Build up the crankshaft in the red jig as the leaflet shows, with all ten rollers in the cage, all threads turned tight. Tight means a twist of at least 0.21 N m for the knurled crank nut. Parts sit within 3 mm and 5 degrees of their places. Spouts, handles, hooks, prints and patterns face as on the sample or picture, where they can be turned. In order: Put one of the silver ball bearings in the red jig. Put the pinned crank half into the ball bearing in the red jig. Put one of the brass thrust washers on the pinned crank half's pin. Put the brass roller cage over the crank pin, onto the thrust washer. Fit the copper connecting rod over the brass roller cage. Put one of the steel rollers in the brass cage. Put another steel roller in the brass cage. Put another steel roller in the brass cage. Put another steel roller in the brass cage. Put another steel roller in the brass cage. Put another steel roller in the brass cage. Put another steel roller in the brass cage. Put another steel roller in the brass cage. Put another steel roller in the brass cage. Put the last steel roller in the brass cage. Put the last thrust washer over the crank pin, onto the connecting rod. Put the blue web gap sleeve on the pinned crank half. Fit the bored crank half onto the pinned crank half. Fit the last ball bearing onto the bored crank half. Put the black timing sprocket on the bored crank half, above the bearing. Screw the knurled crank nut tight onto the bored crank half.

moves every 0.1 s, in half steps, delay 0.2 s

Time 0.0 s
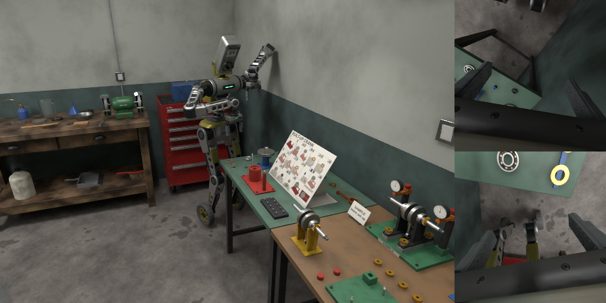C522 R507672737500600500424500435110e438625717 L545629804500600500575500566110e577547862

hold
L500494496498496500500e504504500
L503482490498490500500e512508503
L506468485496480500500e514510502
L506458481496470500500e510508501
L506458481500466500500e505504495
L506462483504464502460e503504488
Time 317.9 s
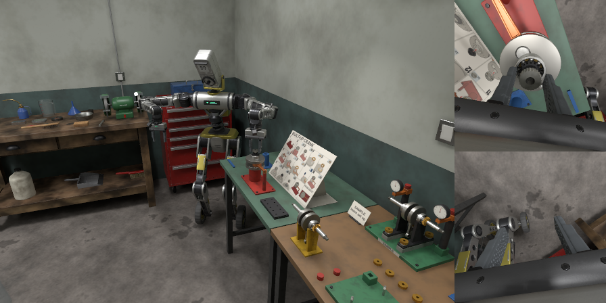C522 R379684737500600500403500523070e344632801 L535667645500600500400500509041e564627710

L500500500500396500500
L500500500500396500500
L500500500500396500500
L500500500500394500500
L500500500500396500500
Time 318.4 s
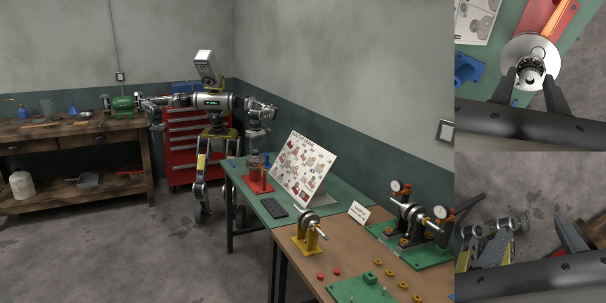C522 R379684737500600500403500523070e344632801 L535667645500600500430500429041e563628710

L500500500500396500500
L500500500500396500500
L500500500500414500500
L500500500500436500500
L500500500500464500500
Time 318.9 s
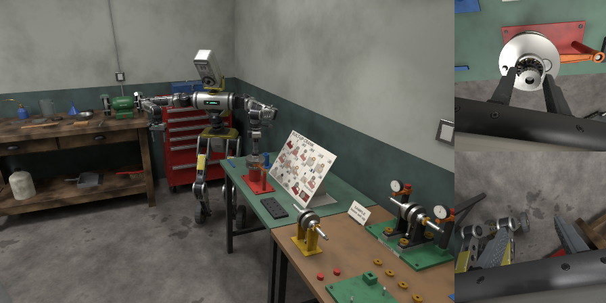C522 R379684737500600500403500523070e344632801 L535667645500600500522500402041e563629709

L500500500500486500500
hold
L500500500500500500473
hold
hold
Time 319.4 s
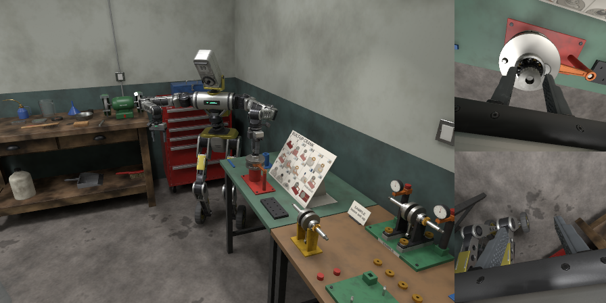C522 R379684737500600500403500523070e344632801 L535667645500600500533500405031e563630709

hold
L500500498500502500500
L500500498500518500500
L500500498500540500500
L500500498500568500500
L500500498500592500500
L500500498500604500500
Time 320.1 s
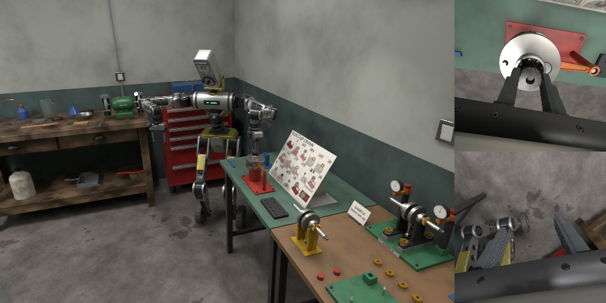C522 R379684737500600500403500523070e344632801 L535667645500600500504500400031e563629709

L500500498500606500500
L500500498500606500500
L500500498500606500500
L500500498500606500500
L500500498500604500500
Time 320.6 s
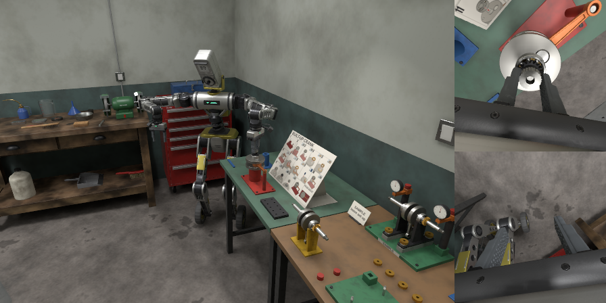C522 R379684737500600500403500523070e344632801 L535667645500600500425500433031e563628710

L500500498500604500500
L500500498500606500500
L500500498500606500500
L500500498500606500500
L500500498500606500500
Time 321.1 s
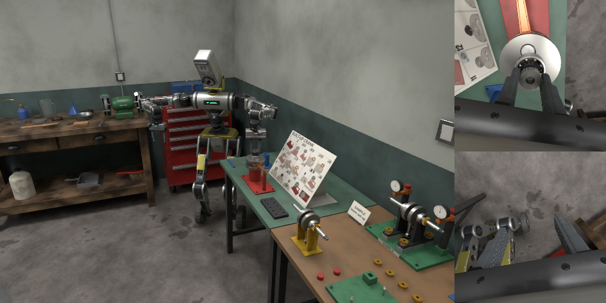C522 R379684737500600500403500523070e344632801 L535667645500600500403500525031e563628710

L500500498500606500500
L500500498500606500500
L500500498500606500500
L500500498500606500500
L500500498500606500500
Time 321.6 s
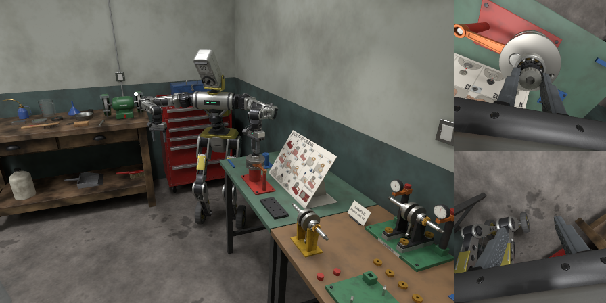C522 R379684737500600500403500523070e344632801 L535667645500600501468500595031e563627710

L500500498500606500500
L500500498500606500500
L500500498500606500500
L500500498500606500500
L500500498500606500500
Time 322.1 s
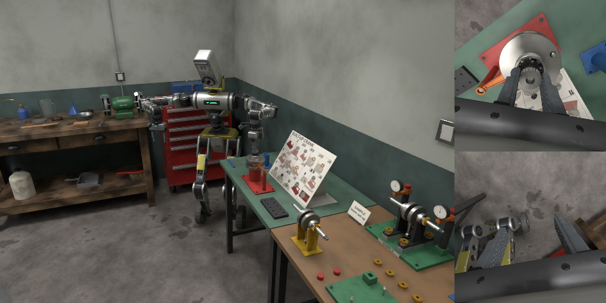C522 R379684737500600500403500523070e344632801 L535667645500600500561500579031e564626710

L500500498500604500500
L500500498500588500500
L500500498500566500500
L500500498500538500500
L500500498500516500500
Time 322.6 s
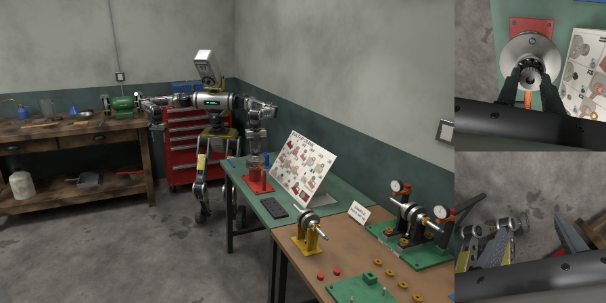C522 R379684737500600500403500523070e344632801 L535667645500600500600500502031e564626710

hold
hold
L500500498500500500510
hold
L500500500
